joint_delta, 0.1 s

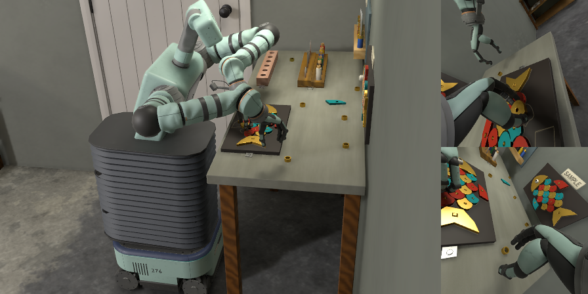R joints 134 111 -100 115 133 -67 6, 526 -328 83, 0 0 -100, 76 65 0, 44, tips 12 11 105, 18 68 105, 3 68 105. L joints 131 29 -77 115 95 -81 97, 402 -151 45, 0 1 -100, -65 76 0, 28, tips 12 -18 104, 18 -59 105, 3 -59 105. Torso joints 69. Base. Camera 740 -1759 897, -22 84 -50, 97 22 -6

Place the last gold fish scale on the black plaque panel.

R500500500500500500500501t500500500i500500500m500500500 L493502498511486503504485t500491498i500505499m500504499 B500500500
